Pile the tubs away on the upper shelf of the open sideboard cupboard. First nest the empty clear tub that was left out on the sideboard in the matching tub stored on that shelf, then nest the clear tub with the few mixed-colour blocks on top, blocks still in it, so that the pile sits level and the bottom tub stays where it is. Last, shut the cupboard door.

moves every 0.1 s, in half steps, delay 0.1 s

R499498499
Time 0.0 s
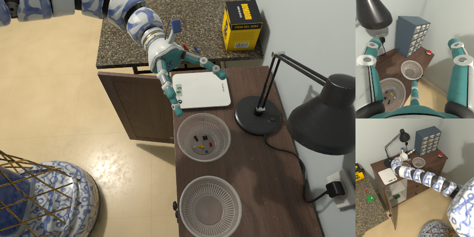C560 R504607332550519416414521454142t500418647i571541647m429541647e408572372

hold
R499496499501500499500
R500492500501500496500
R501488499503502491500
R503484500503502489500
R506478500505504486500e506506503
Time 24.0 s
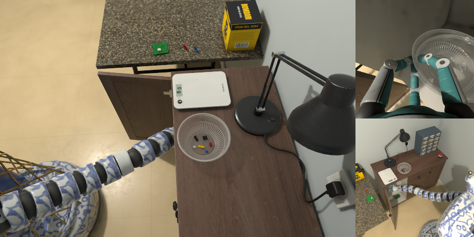C560 R515760400558546567535561428008t500492646i513509646m491505646e419713318

Ri505502501m495503500
Ri499499501
Ri496497500
Ri496498500
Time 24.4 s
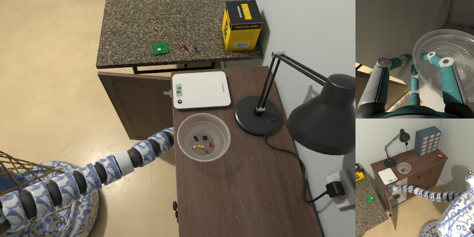C560 R515761400558546567535560428022t500483646i518511647m485509646e419713318

hold
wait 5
R496494502t500496500i503501500m497502500
R493490502500498500500
R490484504i503501500
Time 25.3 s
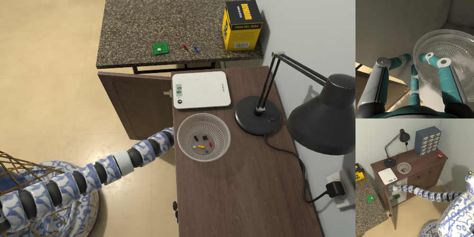C560 R515760400558546567535560428023t500481646i516510646m483510646e419713318

R487482505500496500500
R485480505500496500500
R485482505500496500500
R485486505500496500500
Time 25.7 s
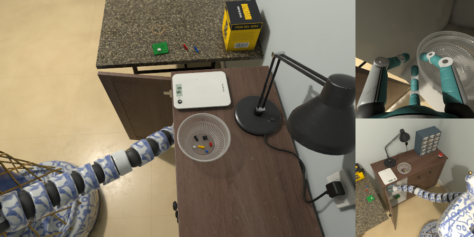C560 R513758401557546568536560429027t500479646i518510646m482511646e417713319

R485494505500496500500
R487504505
R492514503
R496520502
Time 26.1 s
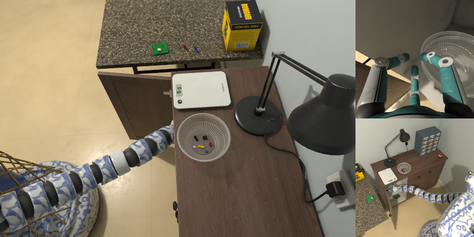C560 R510757402555546569537561430027t500479646i519511646m482511646e415714319

R496522502
R496518502
R499514501
hold
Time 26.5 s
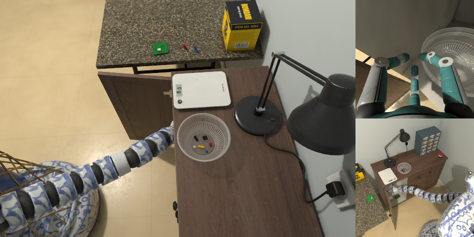C560 R510761402555546569538561430027t500479646i519511646m482511646e415715319

R500502500
R499492499
R496484499
R487474485500502500500
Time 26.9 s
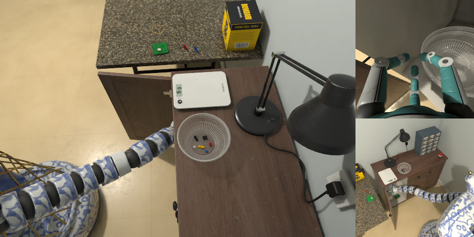C560 R510761402555546569538561430027t500479646i519511646m482511646e416715318

R477468469501506499500
R462472450500512497500
R453478436500516497500
R446484426499518499500e401548488
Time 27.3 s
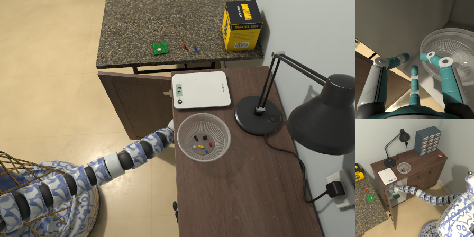C560 R506757397558546568535561429027t500479646i519510646m482511646e409718318

R444486422500518500500e402544484
R446486421499518499500e405540484
R446490424499518499500e409534485
R453488436499516499500
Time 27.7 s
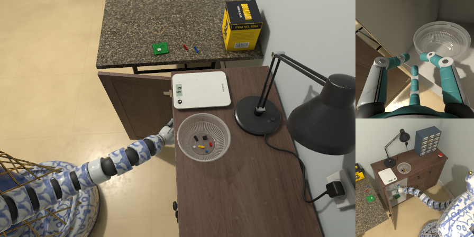C560 R498755385564546562529560425027t500479646i519510646m482511646e393725317

R462492450500512500500
R475492468501508499500
hold
hold
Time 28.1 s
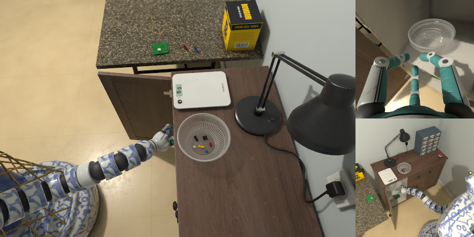C560 R493753377568546558524560424027t500479646i519510646m482511646e383728315

hold
hold
R494478497500504500500t500493500i506503500m494503500
R487454493500508500500
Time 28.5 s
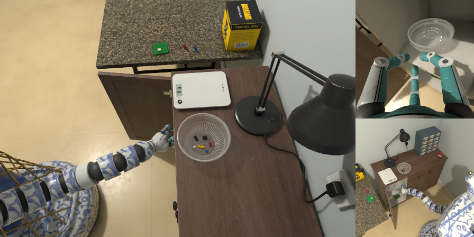C560 R492753376568545557524560424027t500478646i519511646m482511646e382729315

R478420488501512501500
R473394482501518501500
R468378481501520501500e453444552
R468368475501522501500e453438555
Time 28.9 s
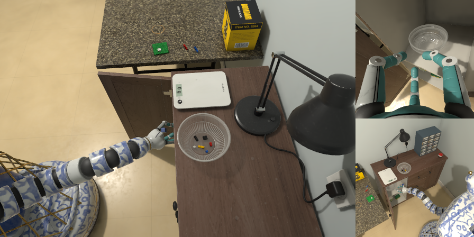C560 R490744375571545554520561423040t500472646i524513646m476514646e377725319

R465366475503524503500e456434555
R464364474503524503500
R465364475504524501500
R464364477503524500500
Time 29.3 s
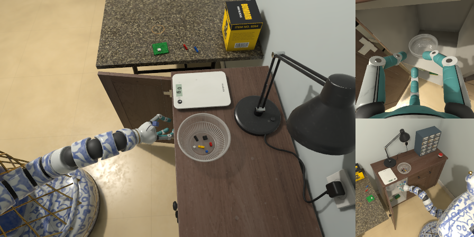C560 R484720370577546545509562422040t500472646i524514646m476514646e370715328

R467362477503524500500e476428554
R470362477501524501500e486428553
R477362475501524501500e500428550
R487362476503522500500
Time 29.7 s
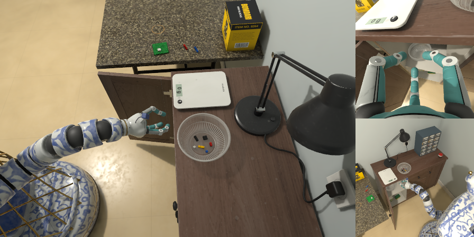C560 R480700366582546535498563422040t500472646i524514646m476514646e366703336

R502362477503522500500
R522364477503520500500
R545380479501518501500
R569392480503514500500
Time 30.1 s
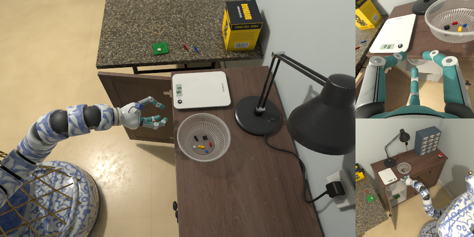C560 R481679362585546527490564424040t500472646i524514646m476514646e369692343

R589418482501510501500
R601436483
R594458488
R579472492
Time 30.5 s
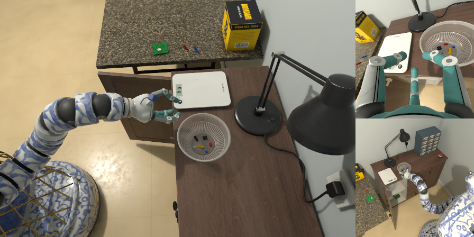C560 R494667359586547522484564425040t500472646i524514646m476514646e384680346

R551484493
R525494499
hold
hold
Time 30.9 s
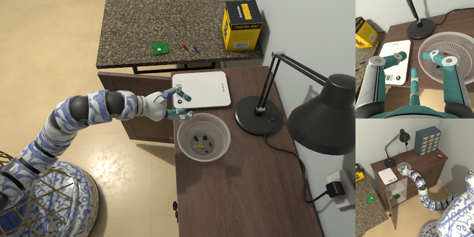C560 R503664358586546522485564425040t500472646i524514646m476514646e393676343

hold
hold
R503510500
R509524503501500499500
R514544502
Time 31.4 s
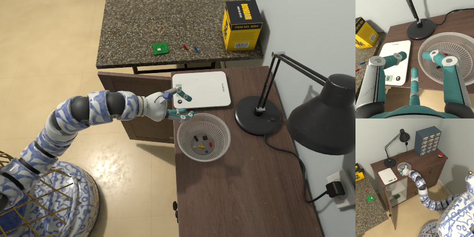C560 R503665358586546522485564425040t500472646i524514646m476514646e394677343

R517558505
R516562504
R514560502500500497500
R509550503
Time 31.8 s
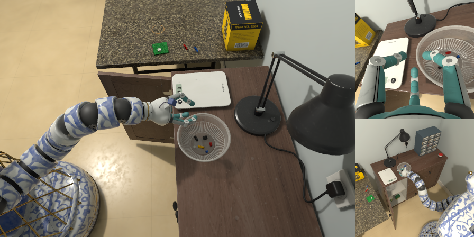C560 R506673358586546522485565425040t500472646i524514646m476514646e393681341

R506540503t500504500i496498500m504498500
R503522500
R501510499t500504500i496498500m504498500
R500504497t500504500i496498500m504498500
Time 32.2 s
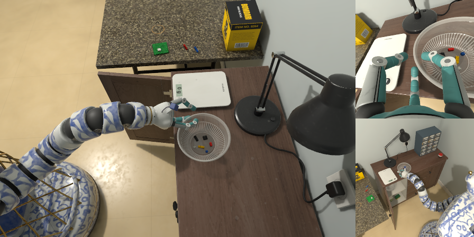C560 R507679359587545522486565425034t500475646i522512647m478512646e392686340

R500500494t500504500i496498500m504498500
R500500494t500504500i496498500m504498500
R500498494t500504500i496498500m504498500
R500498494t500504500i496498500m504498500
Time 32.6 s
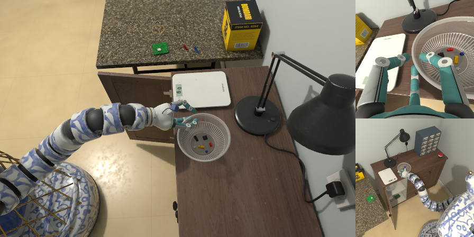C560 R508680358587545522486565425024t500480646i517510647m483510646e392686339

R500498494t500504500i496498500m504497500
Rt500504500i496498500m504497500
Rt500504500i496498500m504497500
R499496499t500504501i495497500m504498500
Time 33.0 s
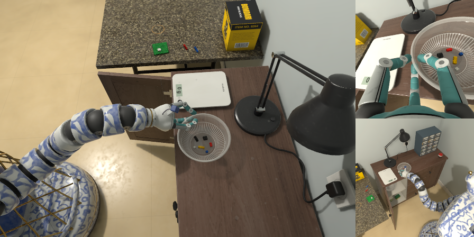C560 R508680357587545522486565425014t500485646i513507647m488507647e393687338

R500492500t500499500i499500500m505498500
R499486501i500500499m505498500
R499478501m505497500
R497466500t500501500i498498499m501499499
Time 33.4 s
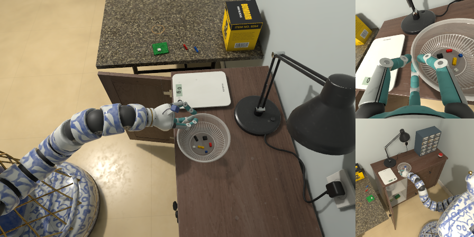C560 R508679357587545522486565425010t500485647i512507647m493504647e393686339

R497456500t500507497i490494495m507496495
R499452501t500513494i483490490m514492489
R499456501t500516491i479488486m518490486
R499470501t500513493m517492488
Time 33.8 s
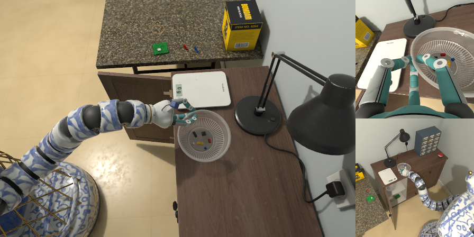C560 R508672357587545522486565425002t500489645i510505646m495500644e394683340

hold
hold
hold
hold
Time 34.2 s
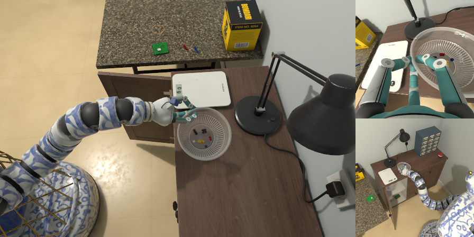C560 R508670357587545522486565425001t500490644i509505646m495500644e395680340

R478498506496500499500e490510504
R455500512490500496500e468518516
R421502522483500495500
R397504530477500492500
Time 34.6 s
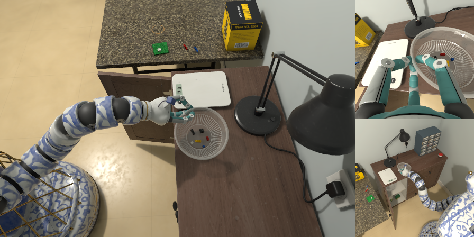C560 R504670358587545521486563423001t500490644i509505646m495500644e394681341

R381504536474502492500
R371506546474502492500
R367506553477502492500
R366506560481500493500
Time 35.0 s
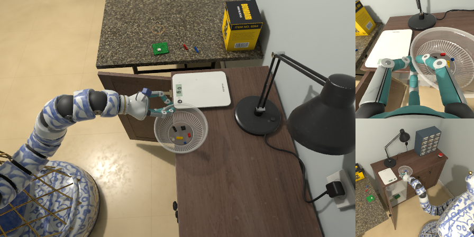C560 R486671363589543516489553416001t500490644i509505646m495500644e379686347

R369510568487500496500
R372514577490500499500
R380528582494498500500
R392546582496496499500
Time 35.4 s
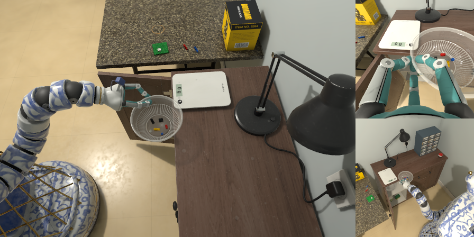C560 R469673372590543513490548413001t500490644i509505646m495500644e361691353

R413572577499492499500
R432596568499490499500
R455616559500486500500
R470626549500484500500
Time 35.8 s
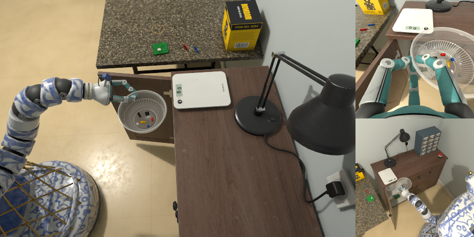C560 R453684386589542516494546412001t500490644i509505646m495500644e346697355

R484630543501482499500
R492632537501482499500
R498636531501482499500e487570449
R502632530501482499500e494566451
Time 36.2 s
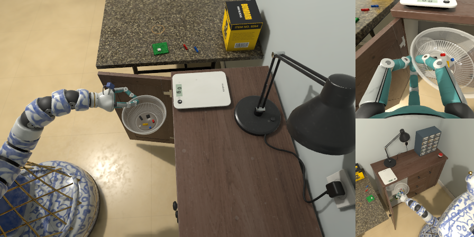C560 R451705393588541524502546411001t500490644i509505646m495500644e340708348

R505632527501482499500e500564453
R506632525500482500500e504562455
R508632527501482499500e510562457
R509630525500482500500e516558460
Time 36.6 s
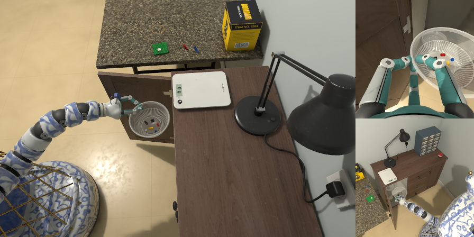C560 R451726398586541531510546412001t500490644i509505646m495500644e339718341

R508614521503484500500e516550466
R505594515501486501500e516540471
R503560508
R502532504
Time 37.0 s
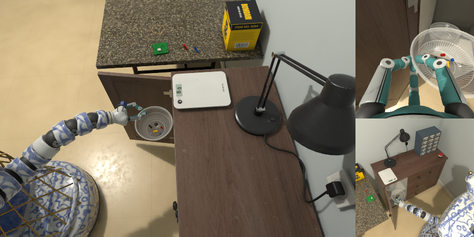C560 R452743401583541538517547413001t500490644i509505646m495500644e341726336

hold
hold
hold
hold
R521498498500496500500
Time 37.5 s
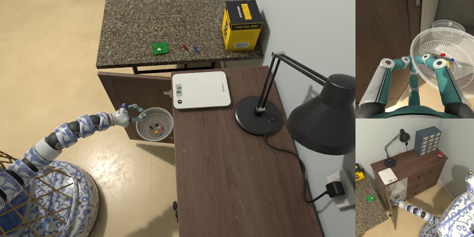C560 R453746402582541540518547414001t500490644i509505646m495500644e342728334

R545498496499494499500
R580500494499488499500
R606500490499486499500
R624498488499482499500e639508461
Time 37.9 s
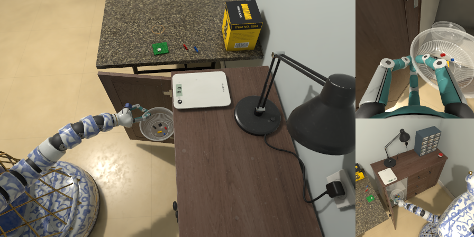C560 R458746401581541542521547414001t500490644i509505645m495500644e348728334

R633496488500480500500e652502454
R635496488500480500500e657496451
R634500487500478500500
R633498488500478500500
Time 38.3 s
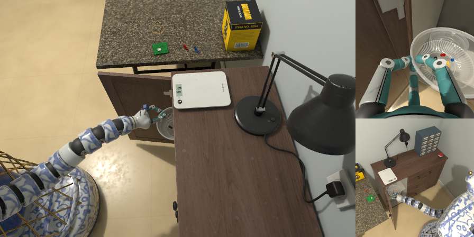C560 R475746400578541548528546416001t500490644i509505645m495500644e370729328

R633494488501478499500
R630500488500478500500
R626496490501478499500
R609514490503480506500
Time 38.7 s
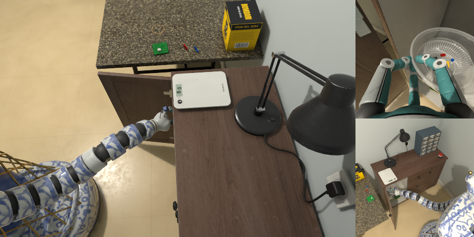C560 R498746399571540558539546420001t500490644i509505645m495500644e393725322

R589522491506484511500
R556536493509490517500
R531540496509494520500
R511536497509498517500
